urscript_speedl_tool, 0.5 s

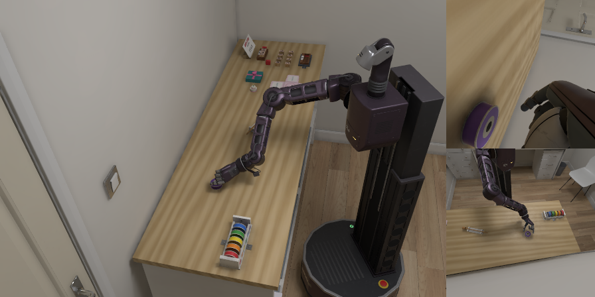R -116 1393 1369, -69 56 47, -57 -1 -82, 49, tips 12 -3 105, 13 82 106, 6 36 62, -8 34 55, -18 33 50. Base. Camera 2271, -4 67 74, 100 7 0

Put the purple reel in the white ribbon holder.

speedl(in_tool([0.025, -0.001, 0.015, -0.02, 0.00, -0.02]), a=5)
rq_move(97)
set_thumb([0.000, 0.000, 0.000])
set_index([0.000, 0.000, 0.000])
set_middle([0.000, 0.000, 0.000])
set_ring([0.000, 0.000, 0.000])
set_little([0.000, 0.000, 0.000])
set_base([0.000, 0.000, 0.000])
